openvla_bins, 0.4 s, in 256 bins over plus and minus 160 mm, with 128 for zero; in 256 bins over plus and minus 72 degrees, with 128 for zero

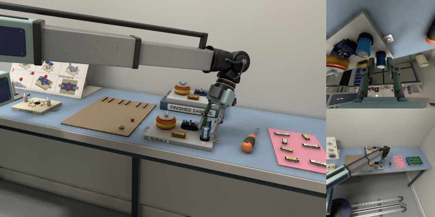R 143 61 753, -39 92 -2, 74 30 -61, 33. Base. Camera 388, 6 -92 -38

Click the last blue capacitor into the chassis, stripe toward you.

132 113 125 129 128 127 89 128 128 128
